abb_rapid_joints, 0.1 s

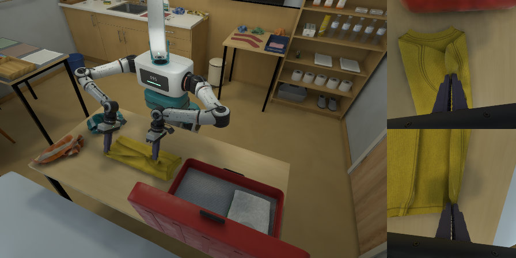R joints 89 31 -102 109 58 -72 -10, 521 -86 29, 46 5 -89, 88 10 46, 4. L joints 95 53 -98 125 73 -82 -9, 440 207 68, 30 4 -95, 95 12 30, 4. Torso joints 261. Base. Camera 977 731 968, -64 -35 -69, -50 86 3
T_ROB_R: MoveAbsJ [89.4,30.8,-101.9,109.3,57.6,-72.1,-10.3], vmax, fine, tool0;
T_ROB_R: g_MoveTo 3.5;
T_ROB_L: MoveAbsJ [95.1,52.6,-98.0,125.2,72.8,-82.3,-8.7], vmax, fine, tool0;
T_ROB_L: g_MoveTo 4.0;
Set_torso [261.4];
Set_base [0.0,0.0,0.0];

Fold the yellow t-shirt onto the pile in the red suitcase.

T_ROB_R: MoveAbsJ [88.8,31.4,-102.7,111.8,53.3,-72.2,-7.3], vmax, fine, tool0;
T_ROB_R: g_MoveTo 2.7;
T_ROB_L: MoveAbsJ [93.8,53.3,-99.1,128.6,68.5,-81.9,-5.3], vmax, fine, tool0;
T_ROB_L: g_MoveTo 5.4;
Set_base [0.2,-0.1,0.0];
